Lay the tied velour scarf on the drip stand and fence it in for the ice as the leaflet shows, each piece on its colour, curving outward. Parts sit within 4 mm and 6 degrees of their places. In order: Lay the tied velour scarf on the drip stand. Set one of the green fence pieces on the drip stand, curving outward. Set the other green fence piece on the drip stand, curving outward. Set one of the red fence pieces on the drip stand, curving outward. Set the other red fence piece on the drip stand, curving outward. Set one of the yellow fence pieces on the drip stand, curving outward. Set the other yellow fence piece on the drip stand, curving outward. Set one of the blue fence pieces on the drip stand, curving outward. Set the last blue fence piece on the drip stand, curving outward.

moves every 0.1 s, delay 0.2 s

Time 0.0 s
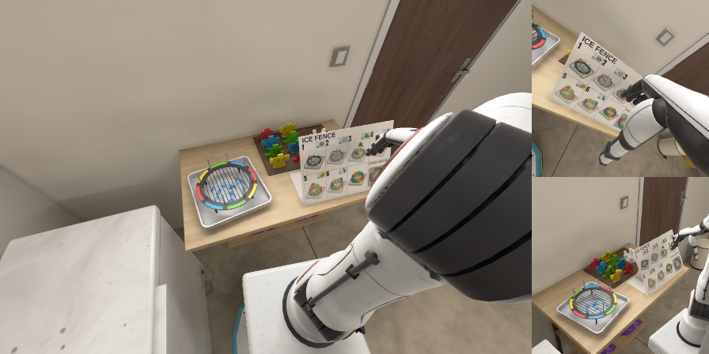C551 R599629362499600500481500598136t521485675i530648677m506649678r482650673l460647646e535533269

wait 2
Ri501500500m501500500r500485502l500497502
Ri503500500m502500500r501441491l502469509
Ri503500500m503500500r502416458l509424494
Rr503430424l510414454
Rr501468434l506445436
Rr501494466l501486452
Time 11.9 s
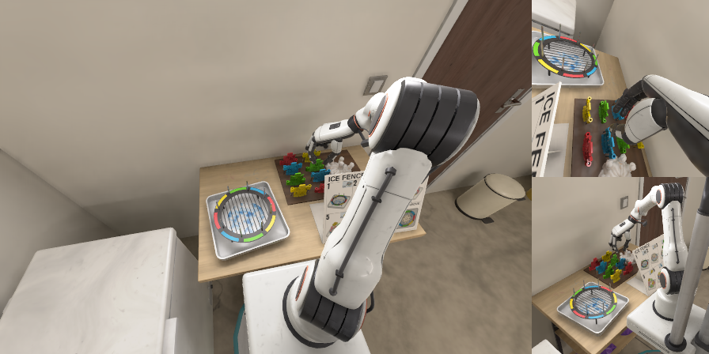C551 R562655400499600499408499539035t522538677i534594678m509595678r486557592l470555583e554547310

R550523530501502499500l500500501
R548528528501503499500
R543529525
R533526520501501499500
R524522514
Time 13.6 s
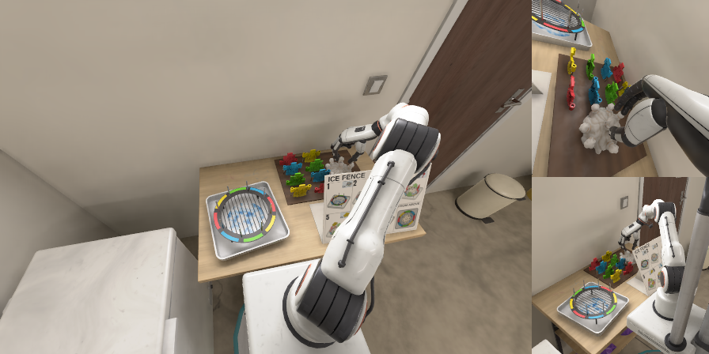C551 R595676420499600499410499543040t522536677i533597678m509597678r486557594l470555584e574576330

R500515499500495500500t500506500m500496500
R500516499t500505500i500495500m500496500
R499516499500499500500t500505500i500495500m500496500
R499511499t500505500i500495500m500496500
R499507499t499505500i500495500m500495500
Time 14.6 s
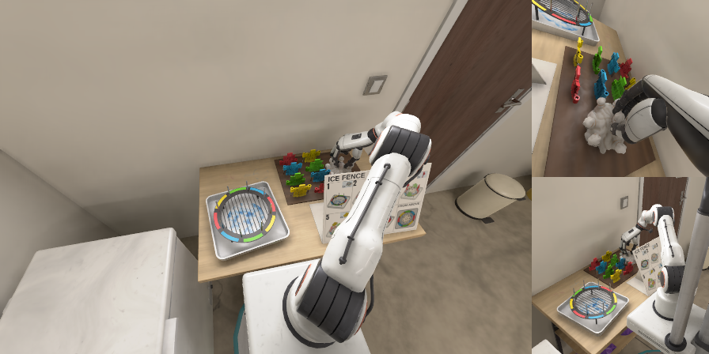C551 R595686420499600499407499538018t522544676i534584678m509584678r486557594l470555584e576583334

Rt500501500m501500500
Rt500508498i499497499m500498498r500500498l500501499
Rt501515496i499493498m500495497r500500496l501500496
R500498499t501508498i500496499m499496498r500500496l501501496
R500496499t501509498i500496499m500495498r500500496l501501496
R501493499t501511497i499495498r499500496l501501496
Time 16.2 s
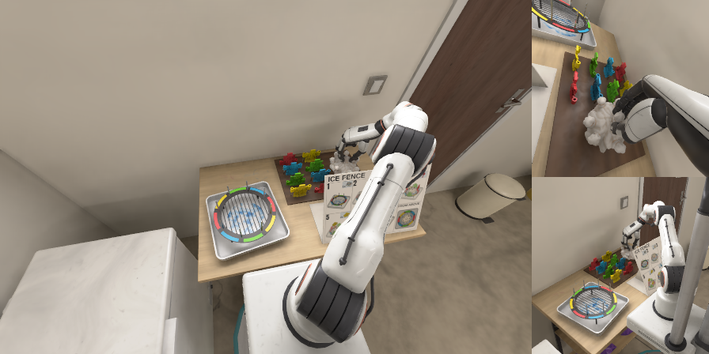C551 R598675421499600499407499538014t522547676i533583678m509581677r486559580l469559572e577581332

hold
R499491499
R499481499
R498469498
R496464497
R488470493
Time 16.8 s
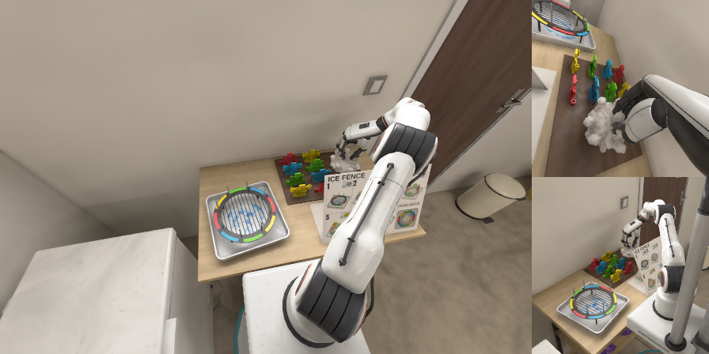C551 R598668421499600499407499538014t521547676i533583678m508581677r485560580l469560572e576578331

R478481488500499500500
R465489481
R455491476499499500500
R448492471499498500500
R443491469499498500500
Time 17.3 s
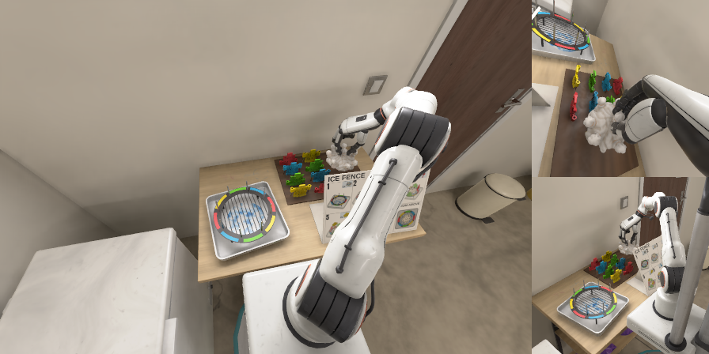C551 R584659413500600499407500537014t521547676i533583678m508581677r485560580l469560572e567562323

R441491468
R441491468499499500500
R440491467499498501500
R441491468499498501500
R442491468
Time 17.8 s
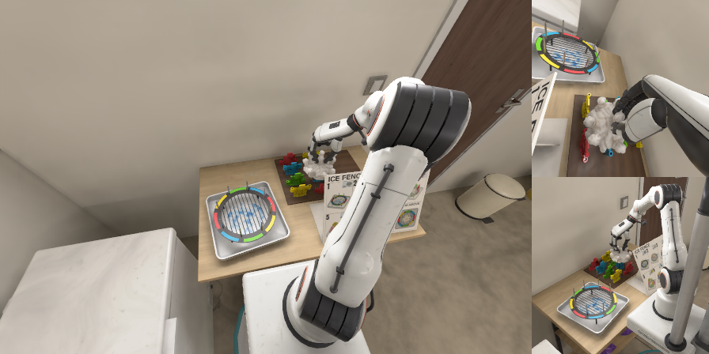C551 R553655396501600499406501534014t521547676i533583678m508581677r485560580l469560572e550544306

R441491468499498501500
R442492468
R441492468499499501500
R442493469499499501500
R442494469499498501500
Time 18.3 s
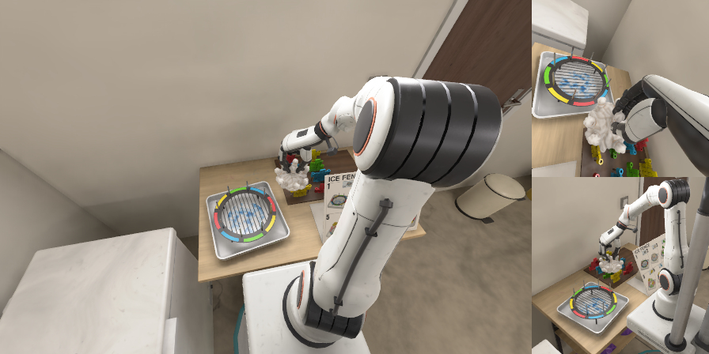C551 R521652379502600498405503532014t521547676i533583678m508581677r485560580l469560572e537535288

R442496469
R442496469500498501500
R446497471
R451499473
R462506479500499502500
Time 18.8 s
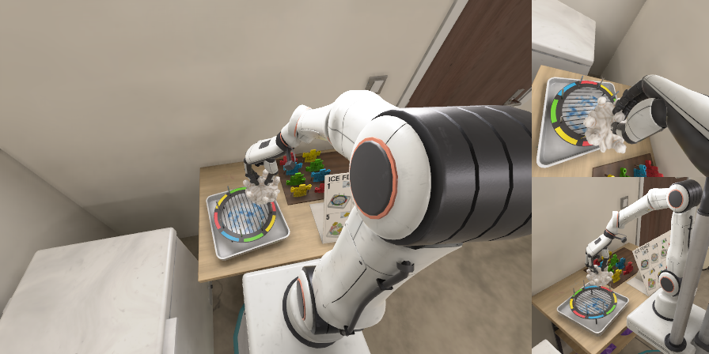C551 R490651363504600497404504529014t521547676i533583677m508581677r485560580l469560572e533533272

R473513486
R485524493
R494532497
R499531500
R501525501500500501500
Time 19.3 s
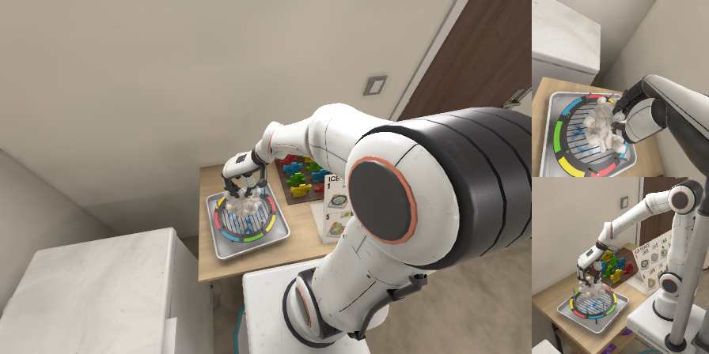C551 R477661355503600497404504528014t521547676i533583677m508581677r485560580l469560572e531533275

R501516501
R501509500
R501504500
hold
hold
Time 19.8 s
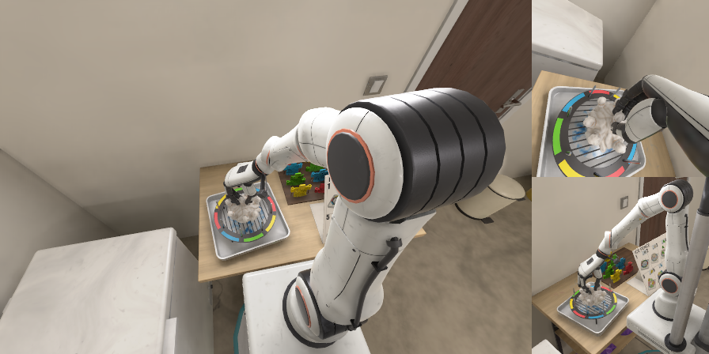C551 R477670355503600497404503528014t521547676i533583677m508581677r485560580l469560572e529534281

hold
hold
hold
R502500500
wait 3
R502501499
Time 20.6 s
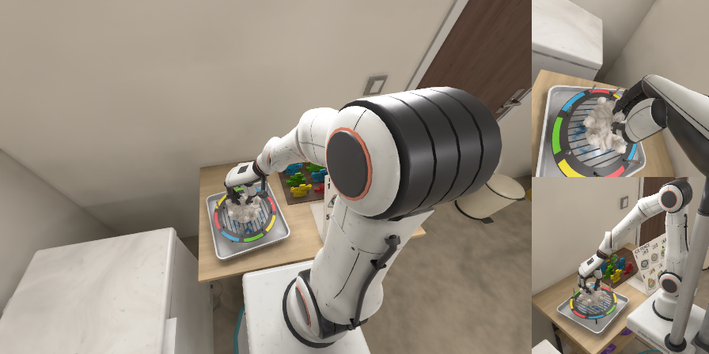C551 R478670356502600497404503528014t521547676i533583677m508581677r485560580l469560572e529534282

R503503499
R503506499
R502508499
R501507499
R500504499
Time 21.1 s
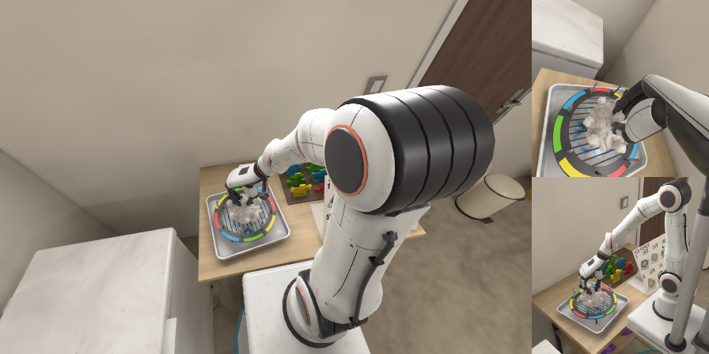C551 R478673356502600497404503528014t521547676i533583677m508581677r485560580l469560572e529534284

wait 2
R500502499t501515496i499494498m500494498r500501499
Rt500505499i500498500m500498500
Rt500499500i500501500m500501500r500499500
Rt500499500i500501500m500501500r500499500
R500501499t500499500i500502500m500502500
R500498499t500498500i500503500m500503500
R500491499t500495500i500506500m500508500r500500502l500499502
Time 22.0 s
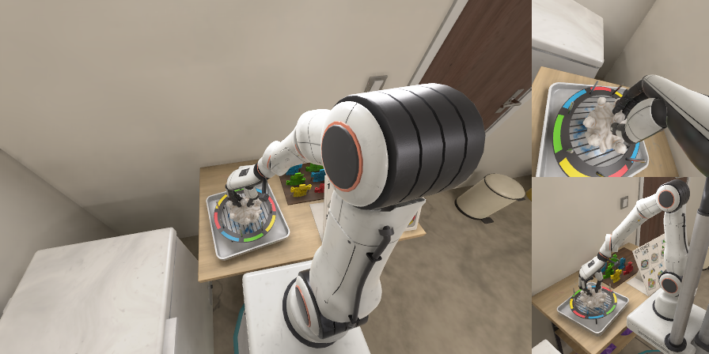C551 R478674356502600497404503528018t521544676i534584678m508582677r486560580l469560572e529535284

R500483499t500491500i500509500m500512500r500499502
R501472500t500494500r500498508l501497507
R501467500t500498500r500498506l501498504
R503475501500501500500l501498507
R506487504500502500500t500504500i500498500m500498500r500499507l501499507
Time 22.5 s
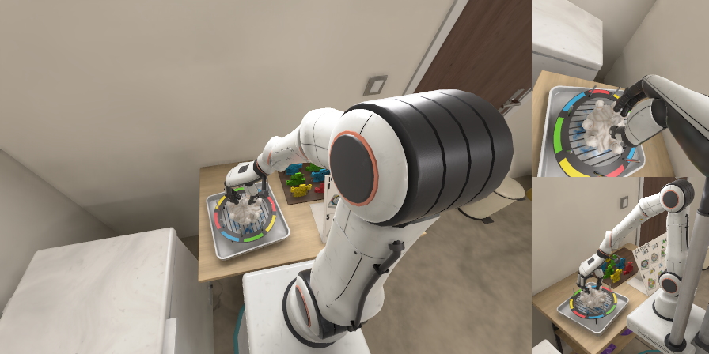C551 R478665355502600497404503528037t521536676i534594678m509595678r486558585l469557577e531533276

R514495511500505500500t500506500i500496500m500496500
R523498518500508500500t500505500m500496500r500500505
R535500526501512500500t500504500i500496500m500496500
R543500533501515500500t501500500i500500501m501500500
R549500537501517500500t501504499i500499499m500498499r500500499l500500499
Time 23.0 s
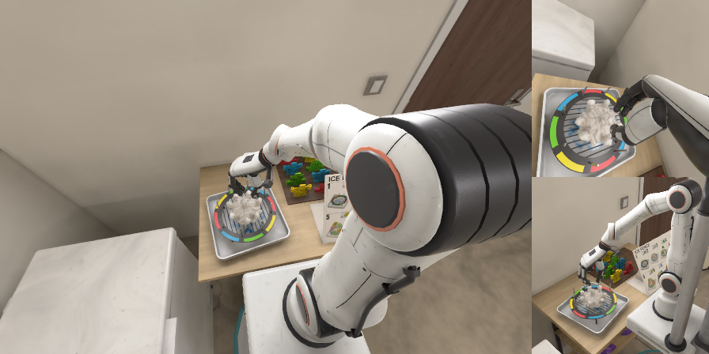C551 R486659362501600498407502537027t521543676i534591678m509591678r486557594l470555585e532533275

R552500540502518499500t500501500i500498500m500498500r499500500l501500500
R553500540502519499500t500502500m500499500r500500499l500500499
R554500541502519500500t500508498i499495499m500496499r500501497l500500497
R553500540503519499500t500500501i500499500m500499500r500500501l501500500
R552500540503519499500t500502500i500498500m500499500r500500501l501500500
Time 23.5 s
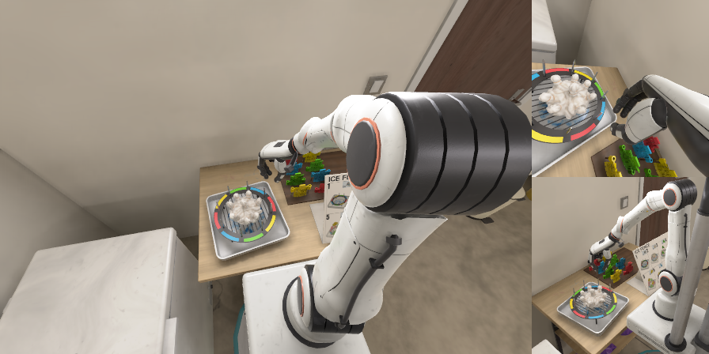C551 R512660383499600499425500566022t522545676i534588678m509589677r486557593l470556584e535535285

R553499541503519499500t500507498i500496499m500497499r500500498l501501498
R553500541503519500500t500498501i500501501m500500501r500500501l500500501
R552502540503519500500t499496501i500503501m500501501
R551507539502518500500
R548516538503517500500t500498500i500501500
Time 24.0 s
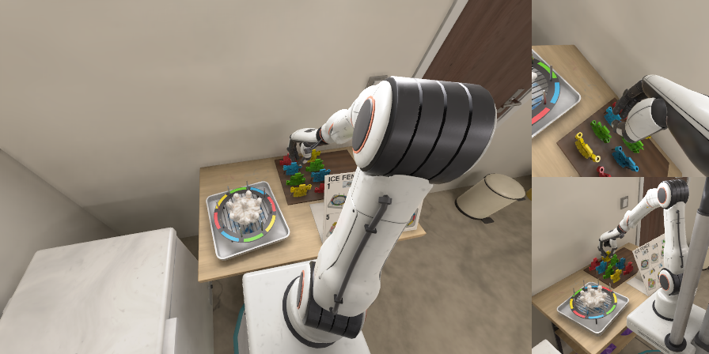C551 R541660405498600502452497588015t522550676i533585678m509586677r486557592l470556583e542539297

R543524534503516500500
R534526526503513499500
R524523518502509499500
R512516509502505499500
R504509504
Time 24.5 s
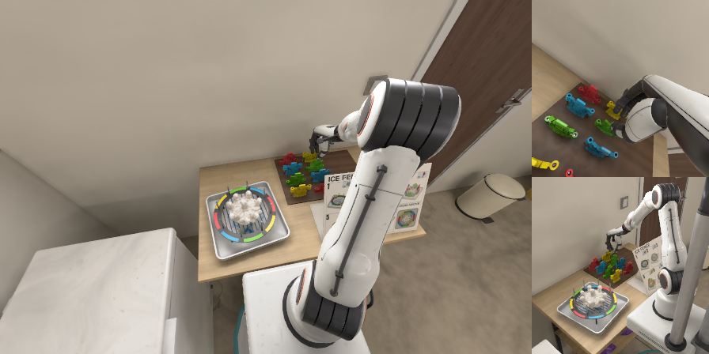C551 R563671423496600504478495598021t521546676i533588678m509588678r486557594l470555585e550547312

R500503501502501498500
R499501500
hold
hold
hold
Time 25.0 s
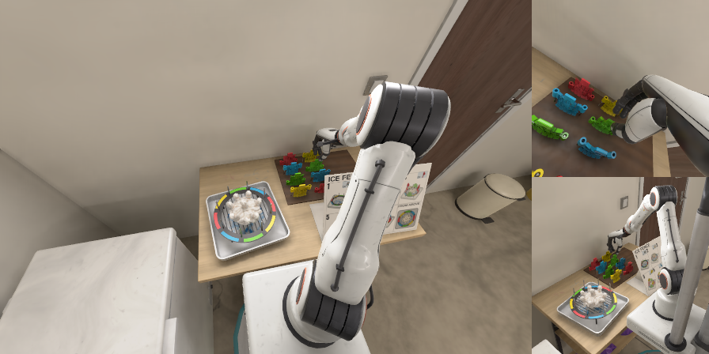C551 R566675425498600506482494598021t521546676i533588678m509588678r486557594l470555585e550549314

hold
hold
R499498498
hold
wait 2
R499503499
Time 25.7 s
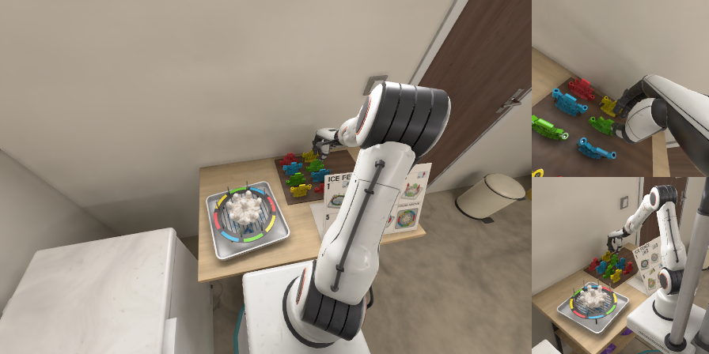C551 R565675425498600506482494598021t521546676i533588678m509588678r486557594l470555585e550548314

R499507499t500502500i500497500m500497500
R498512499t500504500i500495500m500495500
R499515498t500504500i500494500m500495500
R499514498t500504500i500494500m500495500
R500509499t500504500i500494500m500495500
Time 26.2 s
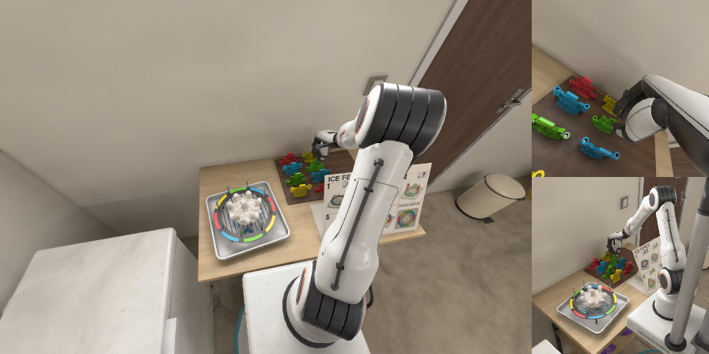C551 R565680425498600506481494598013t521549676i533583678m509583678r486557594l470555585e551550316

R500503499t500504500i500494500m500495500
Rt500504500i500494500m500495500
Rt500499500i500499499m500495500
R500498499t500505498i499497498m500498498r500500499l500500499
R500492499t501512496i499495497m500497497r500500496l501500496
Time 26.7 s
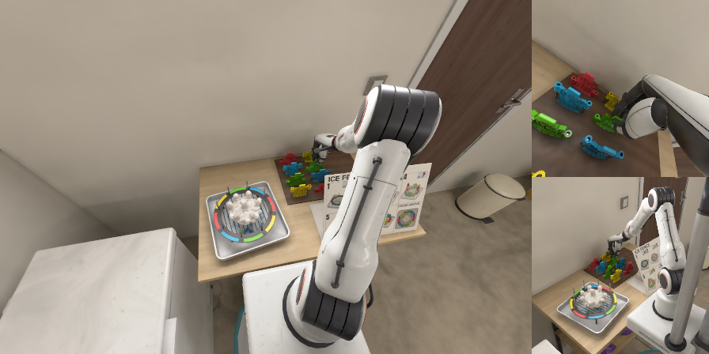C551 R565682425498600506482494598005t521550677i534576678m509576679r486557594l470555585e551551318

R499482499500501500500t502517495i499493498m499496497
R498465498500503500500r500500496l501501496
R495453497500504500500i498493498r500500496l501501496
R491451496500507500500t501513496i498492497m500493497r500500496
R488457494500510500500r500501496l501501497
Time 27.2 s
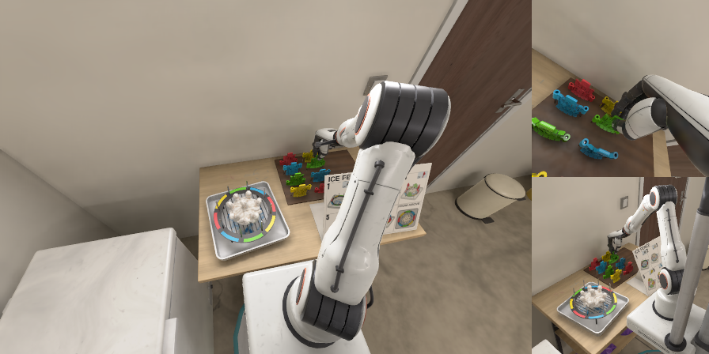C551 R564669424498600506485494599002t521554676i534576678m508578678r486557589l470556580e548546310

R486471493499512500500r500501496l500501497
R485483493499513500500
R486492494500511500500t502514495m499494497r499501496l500501497
R487495494500510500500
R489496494500509500500
